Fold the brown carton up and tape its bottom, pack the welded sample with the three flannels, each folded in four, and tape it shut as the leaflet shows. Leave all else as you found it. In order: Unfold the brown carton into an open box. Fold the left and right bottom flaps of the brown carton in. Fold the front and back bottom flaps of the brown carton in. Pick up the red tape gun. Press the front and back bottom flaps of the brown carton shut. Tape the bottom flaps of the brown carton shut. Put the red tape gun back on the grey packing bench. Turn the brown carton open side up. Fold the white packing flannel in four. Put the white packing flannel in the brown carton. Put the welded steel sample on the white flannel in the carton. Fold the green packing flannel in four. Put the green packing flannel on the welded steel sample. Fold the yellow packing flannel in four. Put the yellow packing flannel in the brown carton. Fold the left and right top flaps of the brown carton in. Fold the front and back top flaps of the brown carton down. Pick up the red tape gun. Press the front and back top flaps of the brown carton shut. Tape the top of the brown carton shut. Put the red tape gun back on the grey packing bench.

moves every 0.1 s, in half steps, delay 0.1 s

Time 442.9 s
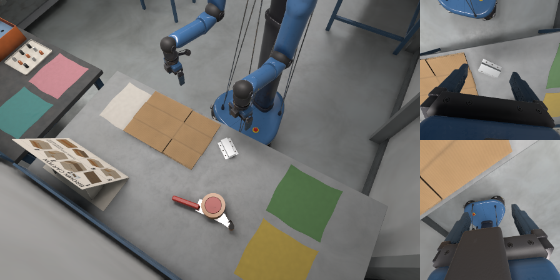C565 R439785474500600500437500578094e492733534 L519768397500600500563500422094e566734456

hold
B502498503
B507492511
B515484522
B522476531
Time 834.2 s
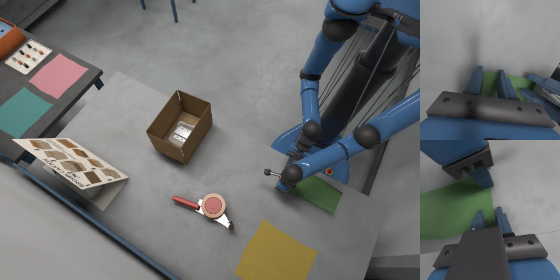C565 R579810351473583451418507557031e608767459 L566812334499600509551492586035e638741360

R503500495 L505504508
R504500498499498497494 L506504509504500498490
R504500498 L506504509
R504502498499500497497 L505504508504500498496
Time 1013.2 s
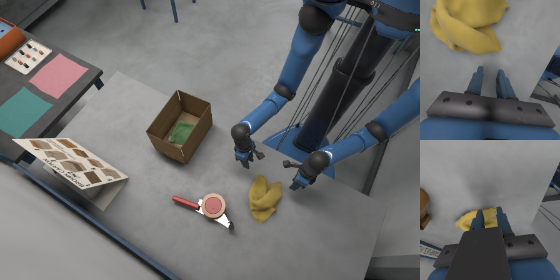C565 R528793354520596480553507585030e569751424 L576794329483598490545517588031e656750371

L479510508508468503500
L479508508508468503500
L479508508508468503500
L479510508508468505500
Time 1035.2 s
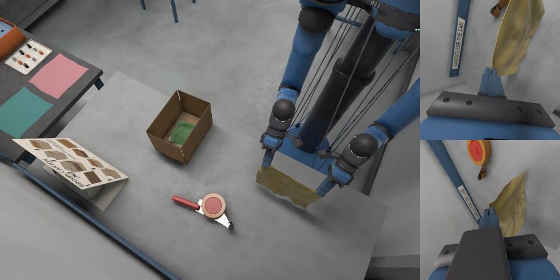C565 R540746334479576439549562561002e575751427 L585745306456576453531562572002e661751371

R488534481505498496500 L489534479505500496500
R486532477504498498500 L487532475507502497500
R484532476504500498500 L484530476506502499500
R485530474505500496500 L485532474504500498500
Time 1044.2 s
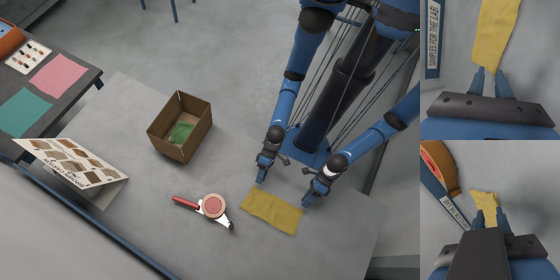C565 R540799334475570433547569555029e584751448 L586800309453570446526569567027e680751385

B519496500
B526494500
B528494500
B526495500
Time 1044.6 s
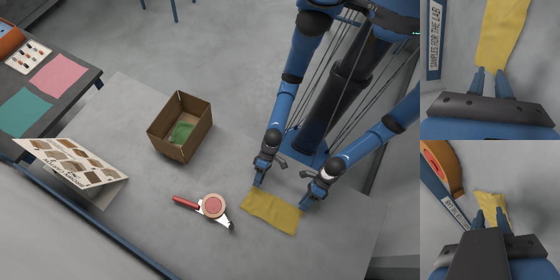C565 R536799329474570433547570555029e579751442 L582799303453570446526570567027e675751379

L502498501 B519496500
B509498500
hold
hold
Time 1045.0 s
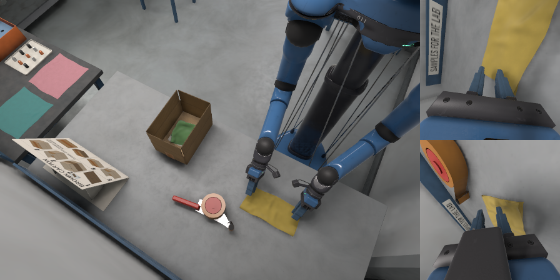C565 R529800321475570434547569555029e573751436 L574800296454570446526569568027e669751373

R502496504
hold
hold
hold
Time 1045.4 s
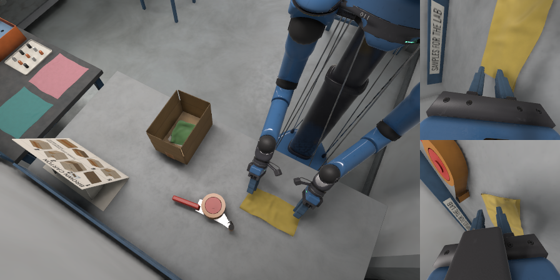C565 R530799323474570433547569555029e573751436 L576799297453570446526570567027e669751373

hold
hold
R505494503501496503500 L500492500504500498500
R505494503503492507500 L498488496506500494503
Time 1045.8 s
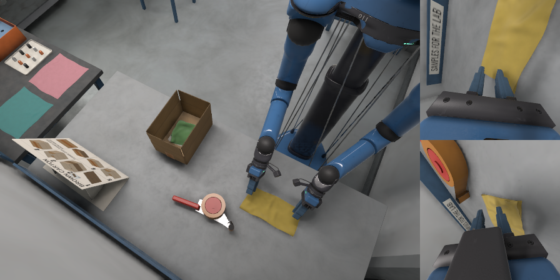C565 R529799322475570433547569555029e573751436 L575800297453570446526569567027e669751373

R505492503506488509500 L494482494510502492500
R508490505509484512500 L491476492514502490500
R512486507511480516500 L491472492517502487500
R515484509513478517500 L492466490518502486500
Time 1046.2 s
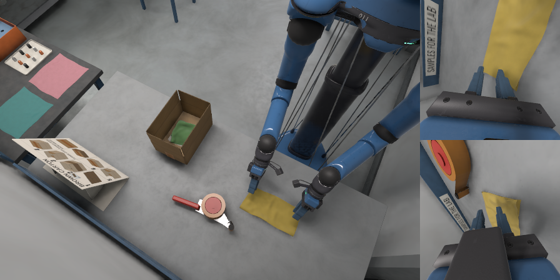C565 R531798323475571434539570560029e573750437 L575796296457575450530564571030e665752370

R515482509512476519500 L492464490518502486500
R513482510512476519500 L491466492519504484500
R513482510511476516500 L485468493519504484503
R514484508511476516503 L479470496521502485500
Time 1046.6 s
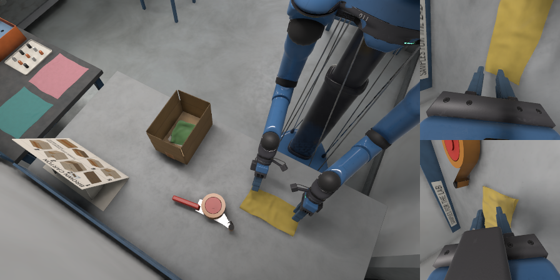C565 R534794326477574437514567573029e573750439 L573788294466587464538548579030e655752363

R514484508512476519500 L469474500521502485500
R514484508512476519500 L460478504518502486500
R512484507513476517500 L454484509516502486500
R509484508513476517500 L450490512516502486500
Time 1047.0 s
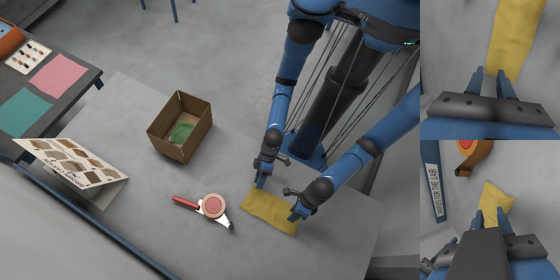C565 R537790328478576439491561579032e573750440 L566782293476595479544531584033e641749353

R507486507510478518500 L449492513515502488500
R504486505510478518500 L449494513514502490500
R501488506513476517500 L448496512512502491500
R498490503513476517500 L447496514512502491500
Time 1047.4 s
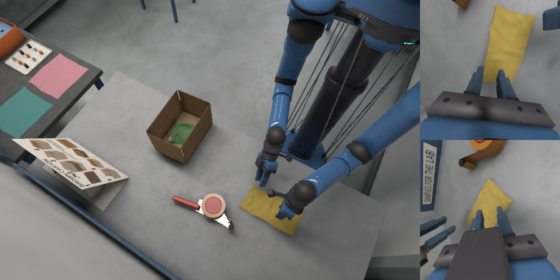C565 R539787329478578442469551580032e572750440 L555781296485598490548516586033e628743345

R494490501512476519500 L448494515514502490500
R491492499512476519500 L449494513514502490500
R489494498511478516500 L448494512512502491500
R489494498511478516500 L448494515512502491500
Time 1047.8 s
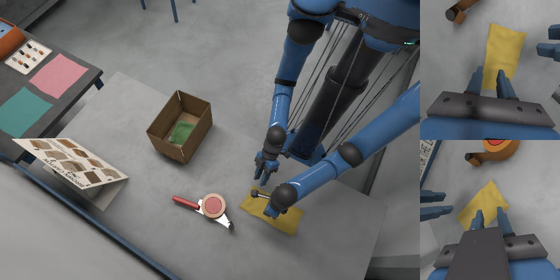C565 R538785330477580445447537576032e572750438 L543780299493600500550504587033e615735340

R489492498512476519500 L450498516511502493500
R488492500512476519500 L451500519508500495500
R487494499512476519500 L452504524505500496500
R488494500512478519500 L453508527
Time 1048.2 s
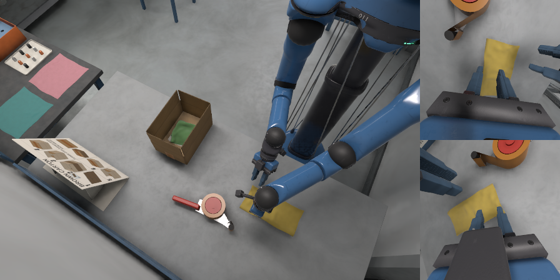C565 R535783329475582448430522568032e571751435 L532780303499600508551493586033e603724336

R489494498509480515500 L459510524
R489494495509482512500 L464510520
R489496488506490509500 L473506516
R489498484 L482504510
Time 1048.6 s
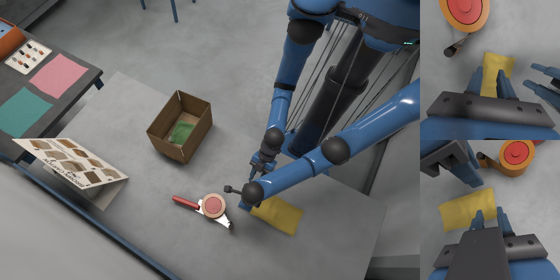C565 R533782329474582450419509558032e571751432 L523782308500600509551492586033e594716336

R493500489 L491502504
hold
hold
R502498501
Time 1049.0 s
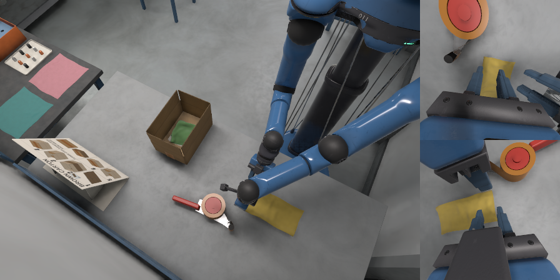C565 R531782326473583451417506556032e570751429 L520783310500600509551492586033e592713337

hold
hold
R500504500 L500504500
R500516500e500516500 L500516500e502518501
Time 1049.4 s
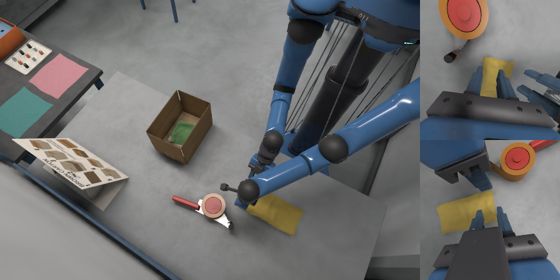C565 R531782326473583451417506556032e570751430 L520783310500600509551492586033e592713337

R500530500e500534500 L500530500e502536501
R500542500e500542500 L502544501e500544500
R500552500e501540503 L500552500e498538499
R500550500e501540503 L500548500e498536499
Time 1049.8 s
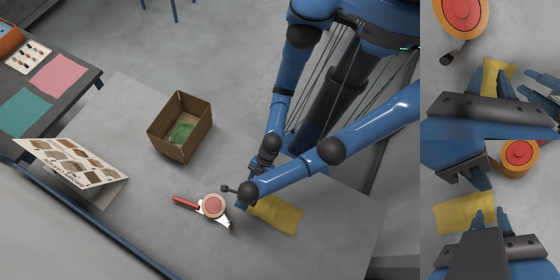C565 R531788326473583451417506556032e570758430 L520789310500600509551492586033e592719337

R500540500e500540500 L500538500e500540500
R502536501e500540500 L500536500e500542500
R502538501e500540500 L500540500e500540500
R500540500e500540500 L500538500e500540500
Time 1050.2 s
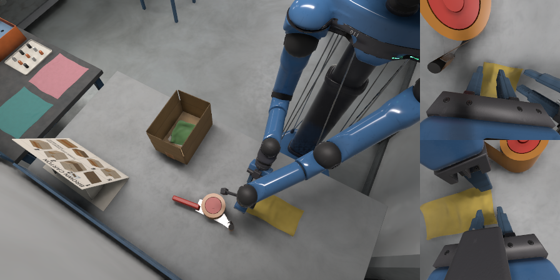C565 R531799326473583451417506556032e570766430 L520799310500600509551492586033e592728336

R500530500e499540497 L500530500e503542499
R500514500e499530497 L500516500e503534499
hold
hold
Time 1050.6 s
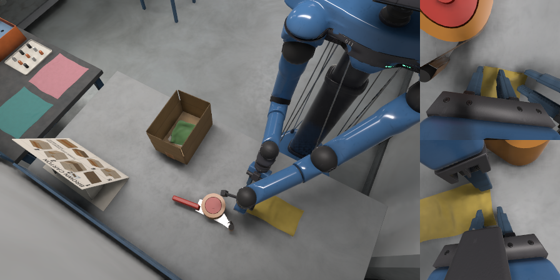C565 R531805326473583451417506556032e570775430 L520806310500600509551492586033e592737337

hold
hold
R500510500500498500500 L498512499
R499520497 L498524499
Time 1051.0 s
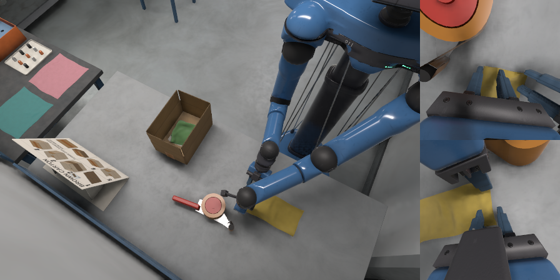C565 R531805326473583451417506556032e570775429 L520806310500600509551492586033e592737337

R499524497 L498526499
R499522497 L498522496502500501500
L499514497
R500502500 L500504500
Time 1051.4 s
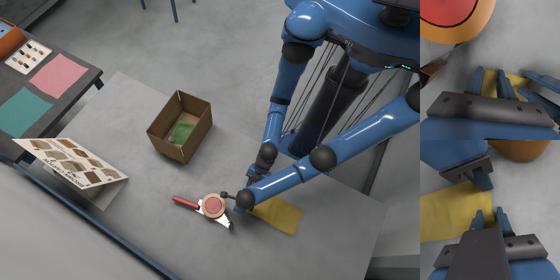C565 R531810326473583451417506555032e570775430 L519811309500600510551492586033e590733335

hold
hold
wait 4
R500500500
R498502499 L500504500
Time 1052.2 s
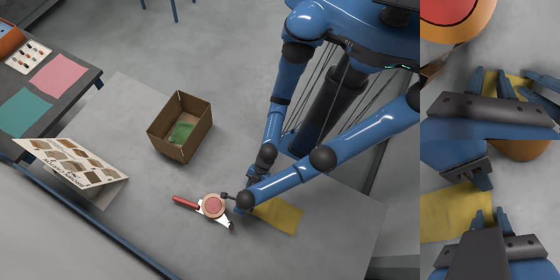C565 R531810326473583451417506555032e570775430 L519812309499599510551492586033e590733335

L500508500
L502508501500500500503
R499502497498500499497 L501510503500500500497
R500504496499500497500 L502508504
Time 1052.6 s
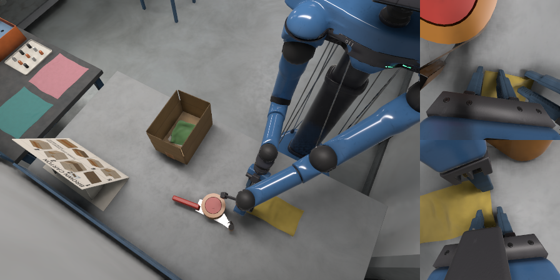C565 R531810326473583451417506555032e570775430 L519812309499600510551492586032e590732335

R502504497499500497492 L503508507503502499492
R503504495 L503508507
R505504496499500497493 L505508508504500498485
R505504496499500497500 L506506509504500498493
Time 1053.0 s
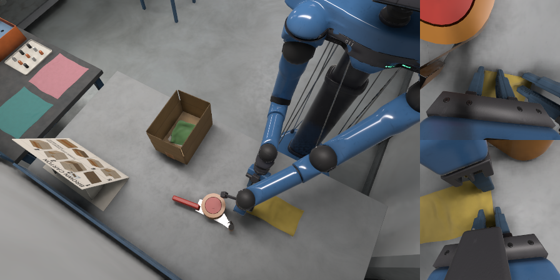C565 R531810325474582450417507555024e570775430 L519812310499600510551492585025e590733336

R505504496499500497495 L506506509504500498493
L506508509
R504504498499500497497 L505508508504500498497
R504504498 L505508508
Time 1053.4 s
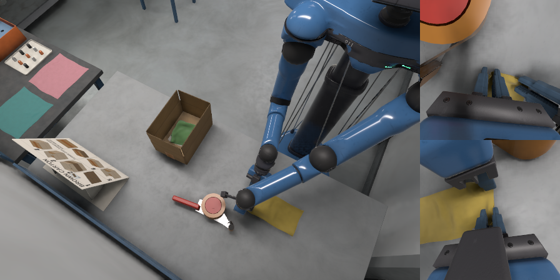C565 R532810324475582449417509555015e570775429 L520812311500599511551491586015e590734336

R501504498499500497494 L505508508504500498494
R501506498498498499494 L504508505503500499494
L502508501
R499506502503500499500
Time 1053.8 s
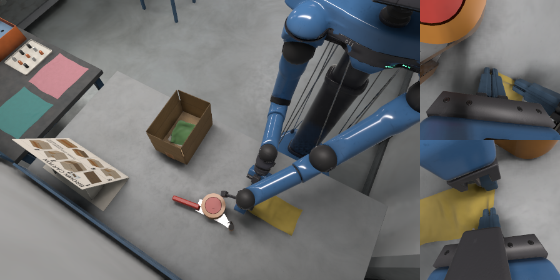C565 R532810324476582447417511555004e570775429 L520812312501599512551489585005e590733335

hold
R500508500
R500508500
hold
hold
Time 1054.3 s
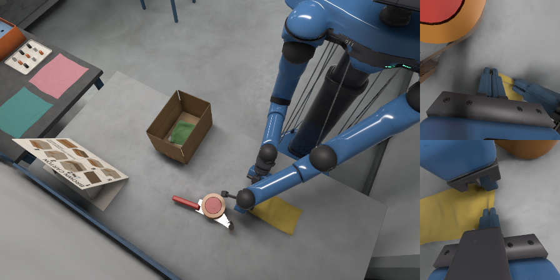C565 R532810324476582448417511555004e570775429 L521812312501599513551489585005e590733336

L500510500
R498508499
hold
hold
hold
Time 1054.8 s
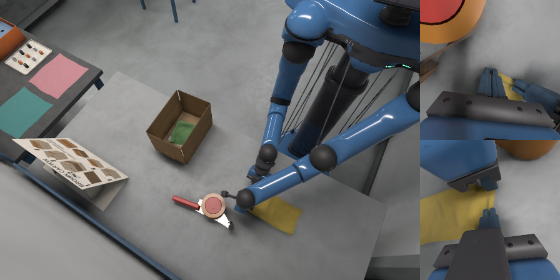C565 R532810323476582448417511555004e570775429 L521812312501599513551489585005e590733335

hold
L501508498
hold
L500510500
R500510500
hold
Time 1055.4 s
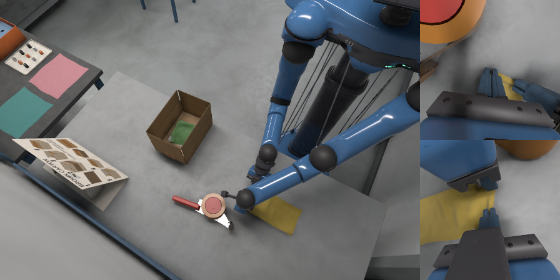C565 R532810323476582448417511555004e570775429 L521812312501599513551488585005e590733335

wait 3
R499508502
hold
R498510499
hold
hold
R499508502
hold
R500510500
hold
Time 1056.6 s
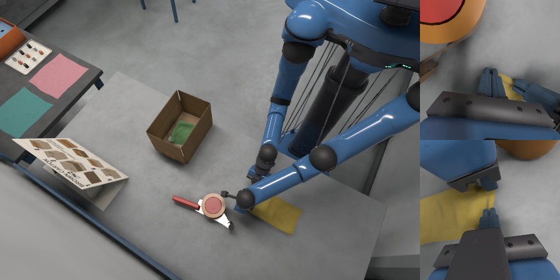C565 R532810323476582448417511555004e570775429 L521812312501599513551488585005e590733335

hold
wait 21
R499506502505498503500 L501502498503498502500
R501502503507498507500 L502496497507498504500
R503496502510498511500 L505486492509498508495
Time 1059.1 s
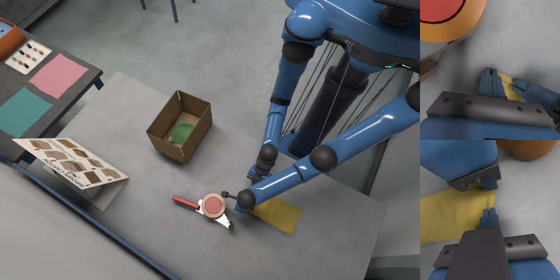C565 R532810324475582449417509555004e570775429 L521812312500599514550487585004e590733335

R506490501512496515500 L511476490510498511500
R515478498513496517500 L519472488510500511500
R523468493511498516500 L525472487510502514500
R526468488509498512500 L527472486509502515500
